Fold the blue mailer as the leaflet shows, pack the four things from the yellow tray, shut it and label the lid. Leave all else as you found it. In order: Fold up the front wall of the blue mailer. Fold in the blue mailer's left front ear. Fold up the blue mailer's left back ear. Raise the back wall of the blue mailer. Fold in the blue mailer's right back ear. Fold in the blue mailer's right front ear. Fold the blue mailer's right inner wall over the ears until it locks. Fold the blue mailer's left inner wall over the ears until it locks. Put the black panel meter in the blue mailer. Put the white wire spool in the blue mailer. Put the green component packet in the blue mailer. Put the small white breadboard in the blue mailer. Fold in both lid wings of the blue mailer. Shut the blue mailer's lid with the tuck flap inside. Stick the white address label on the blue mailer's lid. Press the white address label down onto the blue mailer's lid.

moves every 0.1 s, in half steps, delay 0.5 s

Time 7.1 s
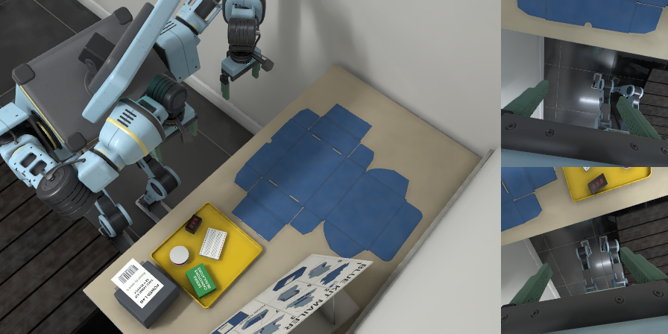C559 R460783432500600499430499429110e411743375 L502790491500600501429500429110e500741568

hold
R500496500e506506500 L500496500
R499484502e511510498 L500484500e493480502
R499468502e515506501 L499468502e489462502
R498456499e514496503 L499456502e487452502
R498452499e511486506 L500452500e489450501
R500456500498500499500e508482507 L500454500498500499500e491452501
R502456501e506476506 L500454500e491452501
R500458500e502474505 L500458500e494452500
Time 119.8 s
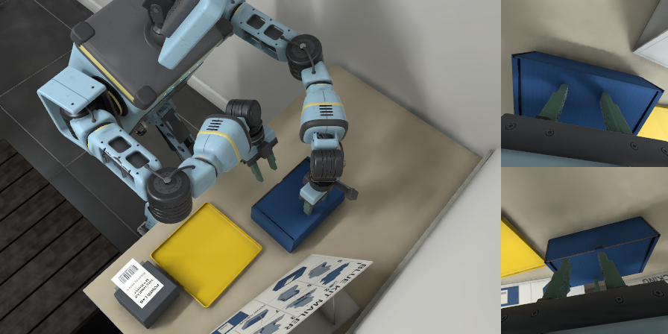C559 R515801421537588469571494570044e458744370 L556808408500600500431500427046e545745484

R478502374519510470500 L528496535
R458500376516508472500
R439500382513508475500e313526514
R416500393512508477500 L498500499502500501500
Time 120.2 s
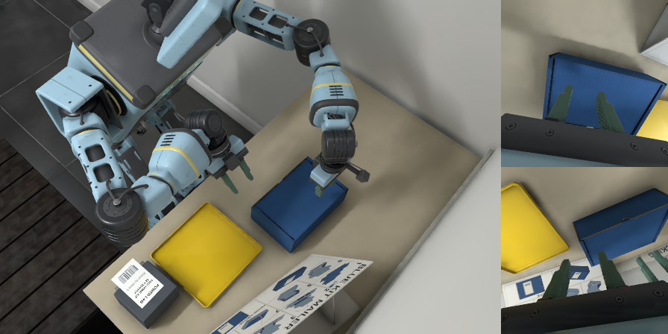C559 R504796404552581473573474563044e431746356 L565803419500600499431500427032e552742495

R399500406513508479500
R391500416513506479500e330512581
R391498437512506479500e352508593
R385500458512508479500e365506608
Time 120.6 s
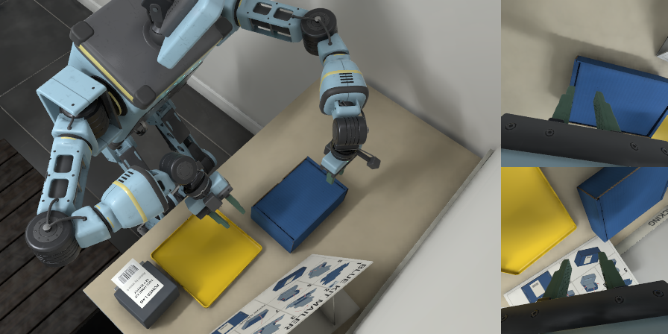C559 R496796377567572479569451554044e391754353 L568803423500600499431500428032e554741499

R385500471513508481500e384496615
R384504481518512479500e403494621
R384506492525520477500e414518633
R386508501529524476500e428540642
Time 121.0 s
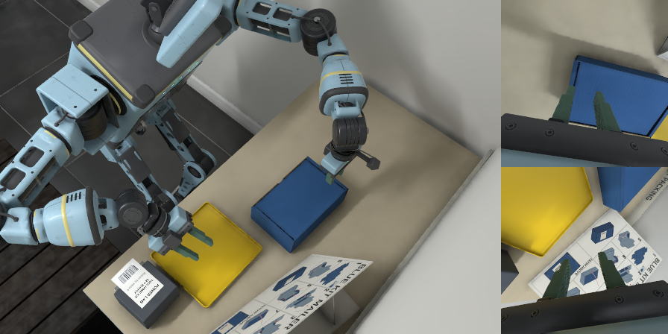C559 R477796361575563482563438546044e355756369 L568803423500600500431500428032e554742499

R392510512537528473500e449550643
R404516515541532472500e466554636
R423526509543534473500e483546611
R441538501539530473500e492520573
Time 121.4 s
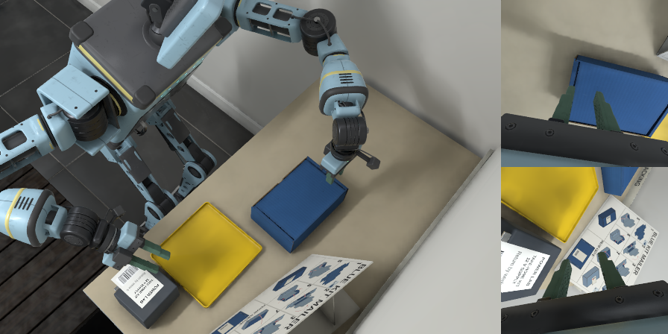C559 R449797356584551482554421529044e333757396 L568803423500600500431500427032e554741499

R467558497527520482500e499508527
R486566497516510491500e503510499
R498540499e503508492
R500512500e501504498
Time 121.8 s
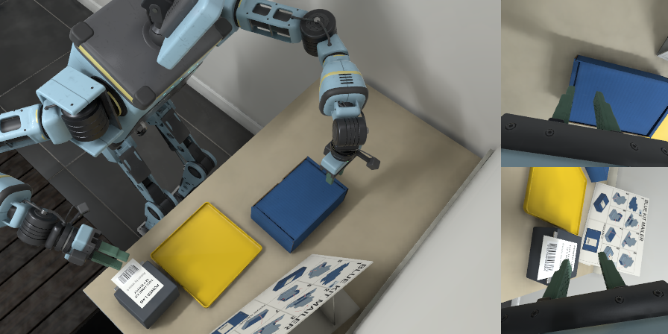C559 R429800358588540475539408493044e325768424 L568803423500600500431500427032e554742499

hold
R500500500
R502502501500500500497
R504506499
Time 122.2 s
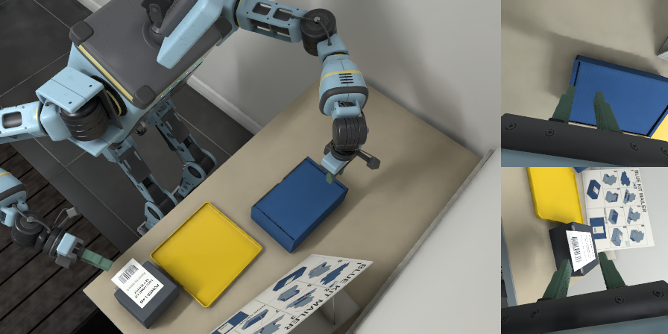C559 R424811357589535472528407476044e325770428 L568803423500600500431500427032e554741499

R511508498500498500497e500494481
R522510493e502490465
R526510492502498501497e505496461
R521506495e504504476
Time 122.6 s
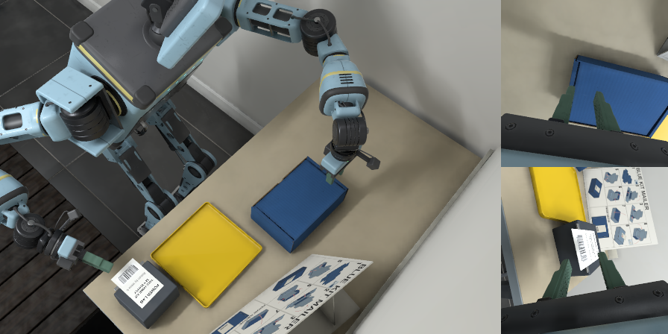C559 R424811357589535472529407477044e325771428 L568803423500600500431500427032e554741499

R512502496500500500497e503502486
hold
R500500500499500502497
hold
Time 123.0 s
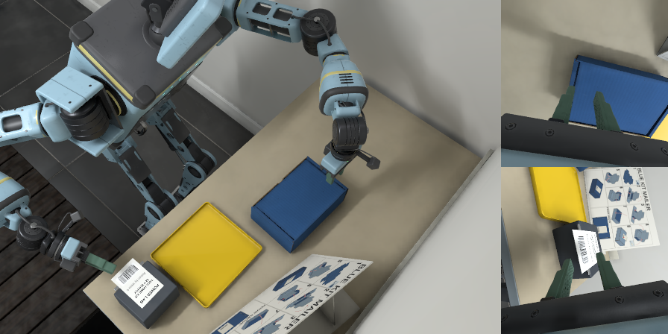C559 R428813356590535473529407477035e325770421 L568803423500600500431500427032e554742499

R500500500500500500497
hold
R500500500500500500497
hold
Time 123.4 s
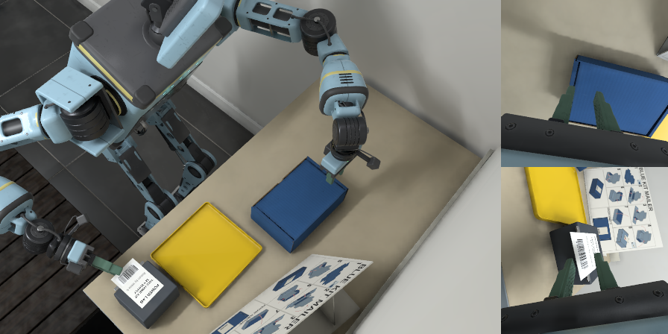C559 R430813356590535473529407476029e326770420 L568803423500600500431500427032e554741499

R500500500500500500497
hold
R500500500500500500497
hold
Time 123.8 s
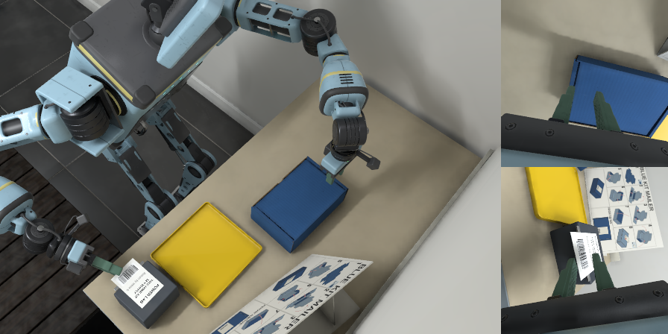C559 R430813356590535473529407476023e326770419 L568803423500600500431500427032e554741499

R500500500500500500497
hold
R500500500500500500497
hold
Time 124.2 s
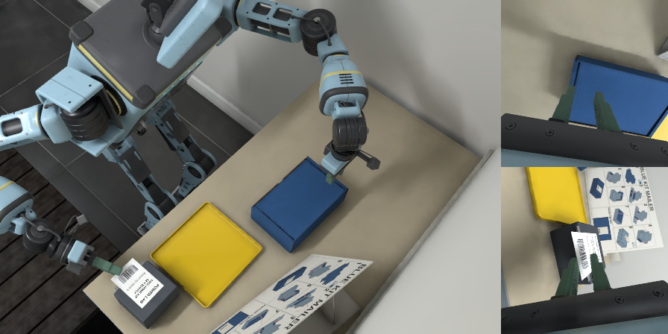C559 R430813356590535473530407476017e326770419 L568803423500600500431500427032e554741499

R500500500500500500497
hold
R500500500500500500497
hold
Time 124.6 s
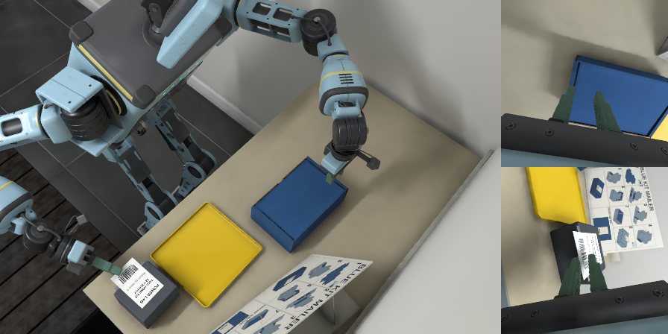C559 R430813356590535473530407476011e326770419 L568803423500600500431500427032e554741499

R499496502
R497480501
R495458502500500500500
R492444504
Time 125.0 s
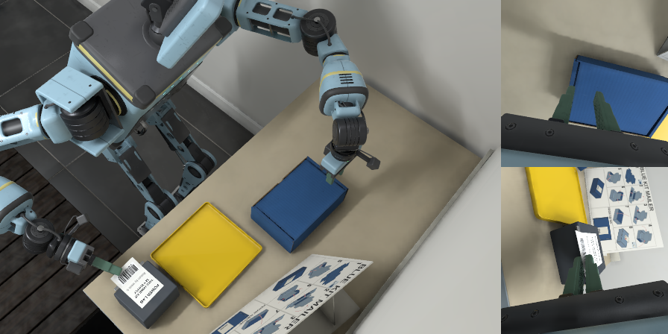C559 R430813356590535473529407477001e326770419 L568803423500600500431500427032e554741499

R495436502
R497432501
R497438501
R498464499
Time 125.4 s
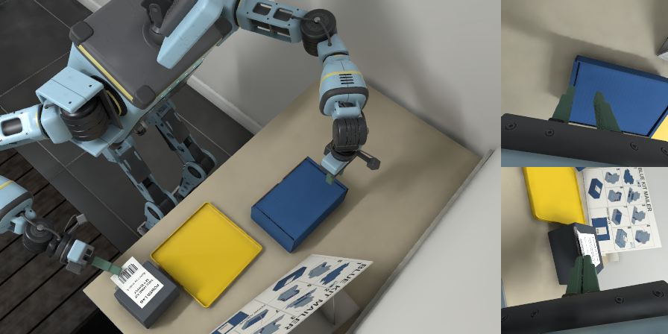C559 R430810356590535473529407477000e325766420 L568803423500600500431500427032e554741499

R500488500
hold
hold
R530498487500502500500
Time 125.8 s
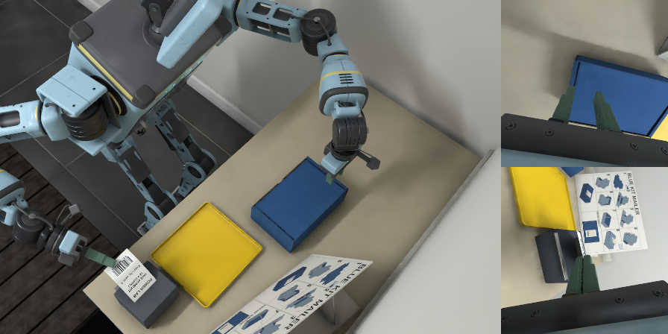C559 R429796356589535473529407477000e324757422 L568803423500600500431500427032e554741499

R564498473
R589498469500502500500
R596496472
R598494485
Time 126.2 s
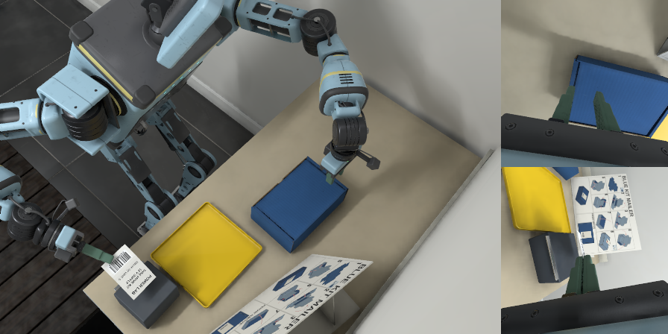C559 R429793356590535473529407477000e324756422 L568803423500600500431500427032e554741499

R597496493498502499500
R596498499e578474402
R603498508e573510411
R612498520500502500500e579542413
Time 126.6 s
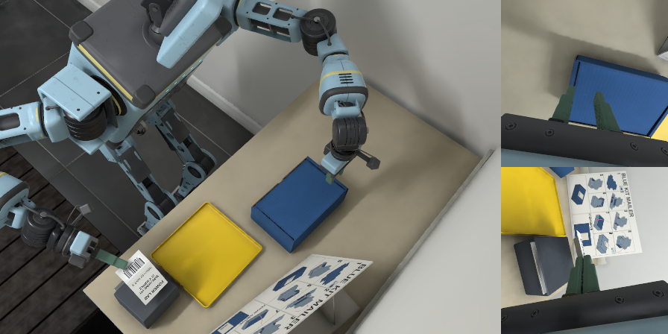C559 R443793351589535472529407476000e331747399 L568803423500600500431500427032e554741499

R617498530
R614500544500504500500
R611498553
R608496567500502500500
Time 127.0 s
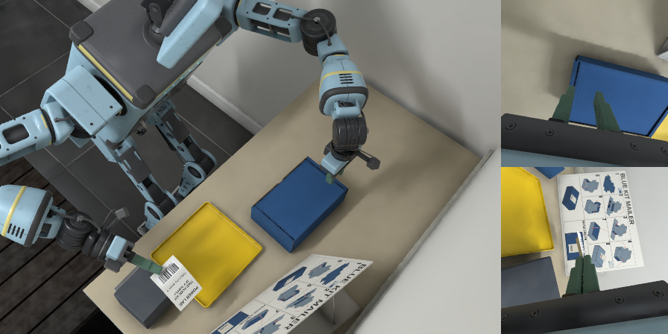C559 R467792350589535471529407476000e348741377 L568803423500600500431500427032e554741499

R607496583
R603498599500502500500e657614486
R592496608e661596505
R574494610500502500500e651580522
